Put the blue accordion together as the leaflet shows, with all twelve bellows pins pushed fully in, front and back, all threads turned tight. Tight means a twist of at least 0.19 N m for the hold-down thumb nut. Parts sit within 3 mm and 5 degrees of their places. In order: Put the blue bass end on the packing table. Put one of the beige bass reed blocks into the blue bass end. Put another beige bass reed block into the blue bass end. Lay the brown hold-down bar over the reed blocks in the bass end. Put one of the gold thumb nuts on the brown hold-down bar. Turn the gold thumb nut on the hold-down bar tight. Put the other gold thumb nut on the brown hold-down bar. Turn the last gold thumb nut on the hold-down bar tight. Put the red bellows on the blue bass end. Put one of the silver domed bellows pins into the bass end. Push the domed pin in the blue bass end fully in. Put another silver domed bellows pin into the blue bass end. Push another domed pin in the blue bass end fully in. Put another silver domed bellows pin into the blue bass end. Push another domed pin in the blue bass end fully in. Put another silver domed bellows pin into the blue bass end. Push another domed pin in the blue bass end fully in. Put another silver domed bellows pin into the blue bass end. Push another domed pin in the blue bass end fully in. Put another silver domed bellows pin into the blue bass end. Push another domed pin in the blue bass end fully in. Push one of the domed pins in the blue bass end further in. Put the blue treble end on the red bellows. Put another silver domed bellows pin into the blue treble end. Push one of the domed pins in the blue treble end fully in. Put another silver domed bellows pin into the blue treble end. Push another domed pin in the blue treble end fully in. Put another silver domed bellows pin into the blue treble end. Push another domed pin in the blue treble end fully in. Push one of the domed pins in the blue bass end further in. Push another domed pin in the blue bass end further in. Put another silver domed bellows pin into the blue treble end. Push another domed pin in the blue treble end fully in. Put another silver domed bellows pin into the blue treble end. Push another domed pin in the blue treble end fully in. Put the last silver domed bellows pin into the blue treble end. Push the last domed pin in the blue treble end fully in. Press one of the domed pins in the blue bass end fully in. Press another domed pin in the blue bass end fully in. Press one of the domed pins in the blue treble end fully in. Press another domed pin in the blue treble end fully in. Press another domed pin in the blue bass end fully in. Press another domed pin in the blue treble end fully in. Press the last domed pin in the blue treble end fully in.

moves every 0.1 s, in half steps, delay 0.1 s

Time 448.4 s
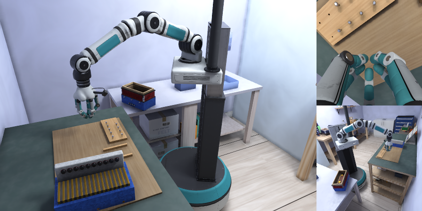C526 R418632508500600500410500457016t500483647i515495647m510513646r490513647l484495647e494535571

B455474500
B462478500
B471483500
B481489500
B491495500
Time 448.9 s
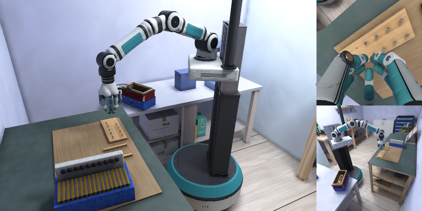C526 R439632517500600500410500457016t500483647i515495647m510513646r490513647l484495647e512535579

hold
hold
hold
hold
hold
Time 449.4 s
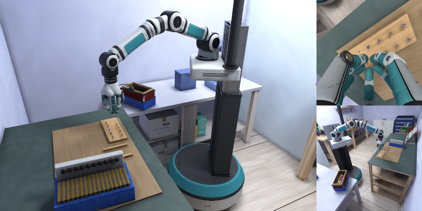C526 R440633517500600500410500457016t500483647i515495647m510513646r490513647l484495647e514535580

hold
hold
hold
R503504502e500512497
R503520502e500528497
R503536502e500544497
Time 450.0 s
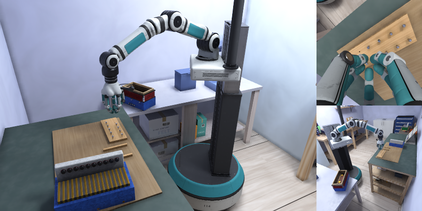C526 R441634518500600500410500457016t500483647i515495647m510513646r490513647l484495647e514537580

R502544501e500552497
R502542501e498550499
R503534502e498544499
R503518502e498528499
hold
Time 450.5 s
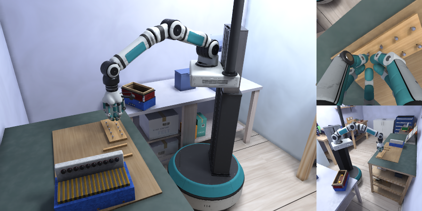C526 R441645518500600500410500457016t500483647i515495647m510513646r490513647l484495647e514547580

hold
hold
hold
R503500502
R503512502
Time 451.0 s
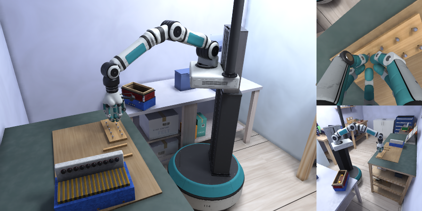C526 R441645518500600500410500457016t500483647i515495647m510513646r490513647l484495647e514547580

R505524503
R505528503
R503524502
R503516502
R503508502
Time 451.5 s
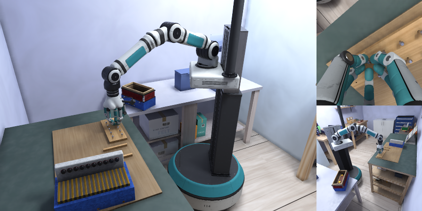C526 R441651518500600500410500457016t500483647i515495647m510513646r490513647l484495647e513550579

hold
hold
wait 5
Rt500504500i496501500m498498500r502497500l504501500
R504498501t500505500i495501500m497496500r503496500l505502500
Rt500505500i495501500r503496500l506502500
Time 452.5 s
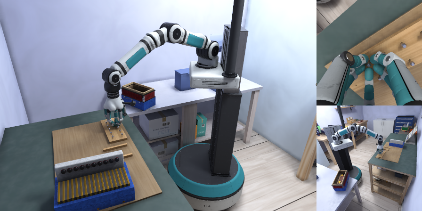C526 R441652518500600500410500457012t500486647i513496647m509512647r491511647l486496647e513550579

Rt500505500i494502500m497496500r504496500l506502500
Rt500506500i494502500m497496500r504495500l506502500
Rt500506499i492503501m496495499r504495500l508503501
Rt500502499i496501499m497496500r502497499l505502500
Rt500505496i490503493m495493495r505492494l510503493
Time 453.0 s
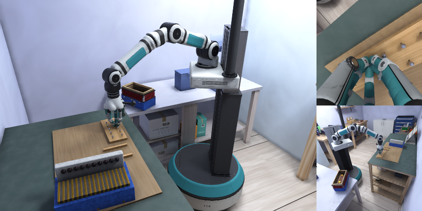C526 R441652518500600500410500457005t500491648i510497651m507509649r494509649l490497651e514549579

Rt500509494i484505487m492488490r509487489l516505487
Rt500512492i481507485m490486487r511485487l519506484
Rt500511493i482507487m490487489r511486489l518506487
Rt500511494
Ri483506488
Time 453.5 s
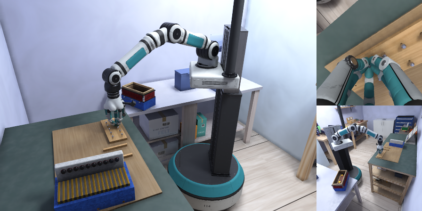C526 R441652518500600500410500457003t500491646i509497648m506508646r494508647l491497648e513550579

hold
hold
R503486502
R503472502
R502454501
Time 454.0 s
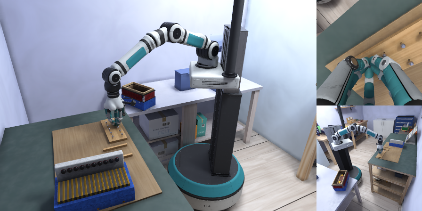C526 R441649518500600500410500457003t500491647i509497647m506508646r494508647l491497648e514548579

R499442504
R493440520498506496500
R483454542495514489500m491487491
R466484579489528480500
R451512610484540474500
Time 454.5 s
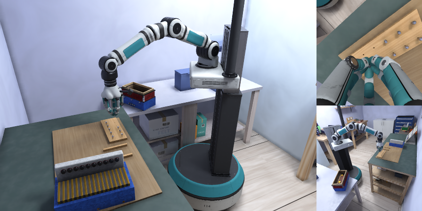C526 R438638526507600496406505466003t500492647i509497647m506508647r494508647l491497648e512543586

R445526630479548471500
R447528637476550471500
R449524641474552471500
R451522642472554473500
R452518643471554475500
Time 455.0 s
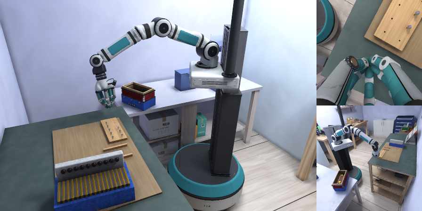C526 R424645561524591466404528508003t500492647i509497647m506508647r494508647l491497648e499547609

R455516642469554478500
R459512645467554481500
R462510647467552484500
R465508647468552487500
R469504644468552490500
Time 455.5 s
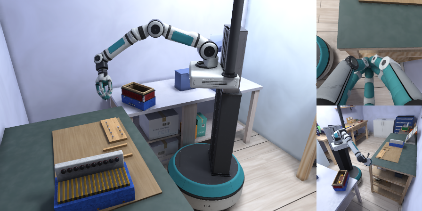C526 R412648599512572432423551539003t500492647i509497647m506508647r494508647l491497648e493552636

R475504646469550492500
R479504647470550494500t500510494i483506489r512487489
R483504648472548495500
R488502648472548498500
R495504649473546500500
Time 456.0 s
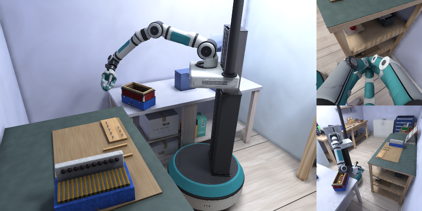C526 R406649634484553416446566552003t500492646i509497647m506508647r494508647l491498648e495557657

R503504647474546501500
R509504646476546503500
R515504645478544504500
R520506644478544504500m489488490r511486489
R527506642479542505500
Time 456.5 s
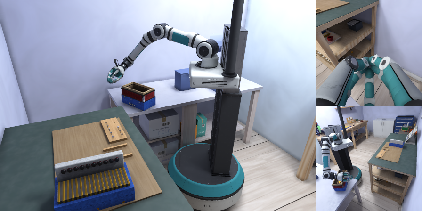C526 R408650677445531422469579553003t500492646i509497647m506508647r495508647l491498648e505564681

R535506638481542506500
R536508629482540504500
R531506601485530504500
R525504569490520503500
R514502532496512502500
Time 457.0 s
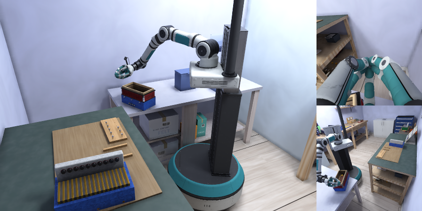C526 R415652706424518438481585549003t500492646i509497647m506509647r494508647l491498648e514569693

R506498509
hold
hold
Ri483507488l518505488
hold
R501498496
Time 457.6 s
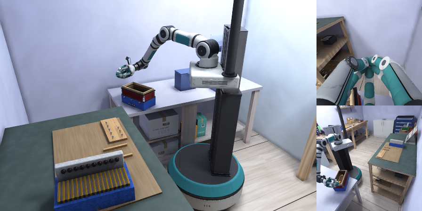C526 R416652709422517440482585549003t500492646i509497647m506509647r494508647l491497648e515569694

R500498493
hold
hold
hold
B498499500
B490494500
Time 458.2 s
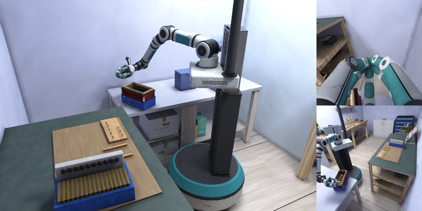C526 R416652708422517440482585549003t500492646i509498647m506509647r494508647l491497648e515569694

B477488500
B465481500
B455476500
B449472500
B446471500
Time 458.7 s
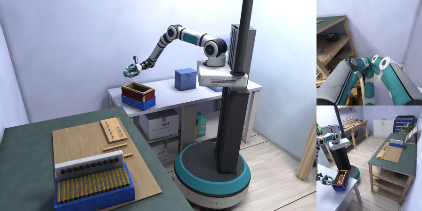C526 R436652717422517440482585549003t500492646i509498647m506509647r494508647l491497648e536568703

B446471500
B449473500
B456476500
B466482499
B477488499
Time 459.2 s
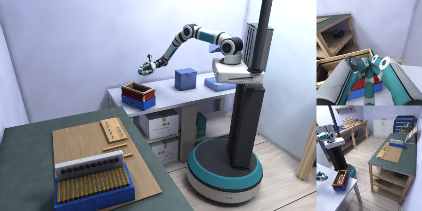C526 R463652728422517440482585549003t500492646i509498647m506509647r494508647l491497648e561569713

B490494500
hold
hold
hold
hold
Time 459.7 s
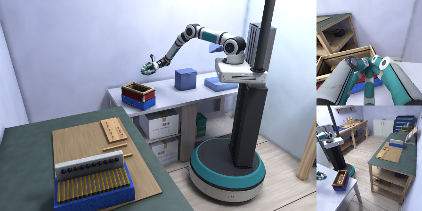C526 R464652728422518440482585549003t500492646i509498647m506509647r494508647l491497648e564569714

hold
hold
hold
R498522503t500509495i483506489r513487489
R495550507
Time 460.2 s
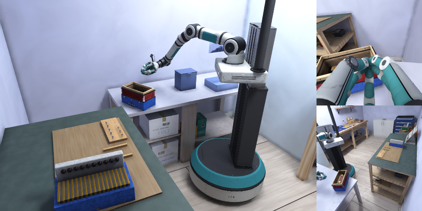C526 R465654729422517440482585549003t500492646i509498647m506509647r494508647l491497648e564571714

R493588510
R494614508
R500628500
R503622492
R502588487
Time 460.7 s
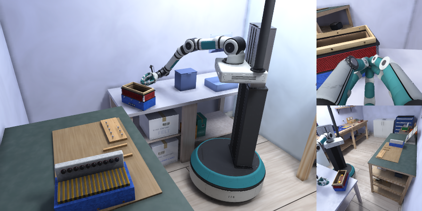C526 R463680730422517440482586548003t500491647i509497647m506508647r496509647l491497647e564595715

R498552486502502501500r509484489
R497520490
hold
hold
hold
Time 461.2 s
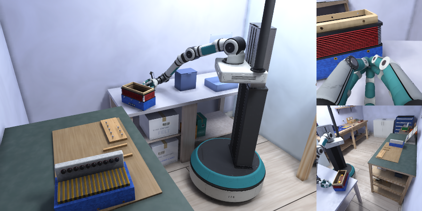C526 R463690728422517440482585549003t500491647i509498647m506508647r496509647l491497648e565611712

hold
hold
R500498500i482505489m490488491r508484489
hold
hold
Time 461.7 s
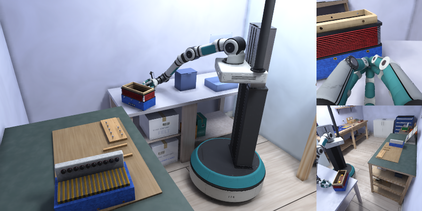C526 R463690728422518440482585549003t500491647i509497648m506508647r496509647l491497648e565611712

R503496500
hold
R498498496t501509495i485506490m491490492r507485490l517506489
R490498486t501508495i486505491m492492493r506487491l515505490
R485498480500498500500t501507496i487505492m493493494r505487492l514505491
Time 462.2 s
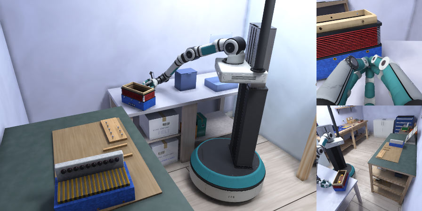C526 R462690728422517440482585549003t500491647i509497648m506508647r495509647l491497648e565611711

R483498478i488504493m494493495r505488493l513505492
R484500481501498498500t501506497m494494496
R486498485i489503494r505489494l513505492
R491500489m495494496l513505492
R493500493i490503494l513504492
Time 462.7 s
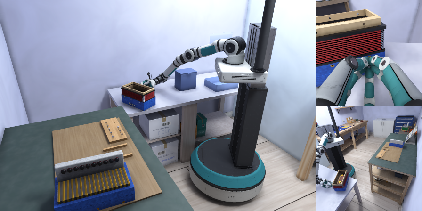C526 R458690724423518439482585549004t500490647i509497648m505509647r494509648l490497648e563612709

R496498495t500507496
R496498495m496494496
R496498495l513504492
R497500493
hold
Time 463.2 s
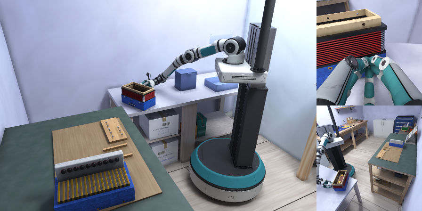C526 R456691723423518439482585549004t500491647i509497648m505509647r494509648l491496648e563614708

hold
R501496498
hold
hold
R500498497l512506493
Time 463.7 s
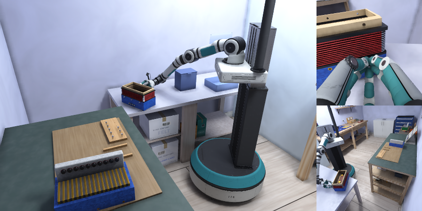C526 R456691722423518440482585549004t500491647i509497648m506509647r493509648l490497648e563614708

R496500495
R493502493
R493502493
Ri491502495m496494497
hold
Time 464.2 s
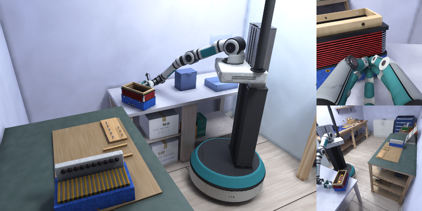C526 R454691721423518439482585549004t500491647i509497648m506509647r494509648l491497648e563617706

hold
R500500500t500503499i495501498m498497498r502494497l506503497
Rt500501500i500501500m500500499r500499500l500499500
R501502498t500499500i501500500r500501500
R501502498m500501500r499501500l499500500
